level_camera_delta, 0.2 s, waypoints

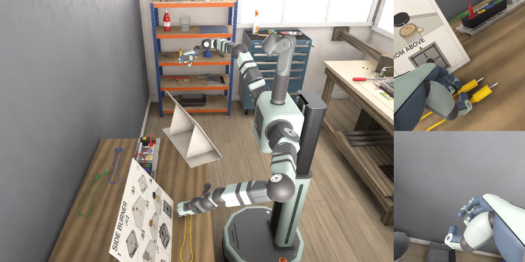R -87 659 1780, -32 91 -26, -91 -22 34, 11, tips 15 23 91, 15 56 92, 5 37 62, -9 33 55. L -57 982 848, 0 91 42, 100 1 -2, 2, tips 15 -28 90, 15 -49 92, 5 -37 62, -9 -34 56. Base. Camera 1839, 0 55 84, 100 1 0

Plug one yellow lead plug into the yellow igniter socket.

R500500500500500500499t500500500i500500500m500500500r500500500 L501496500500500500498t500498501i500505500m500500501r500500500 B500500500
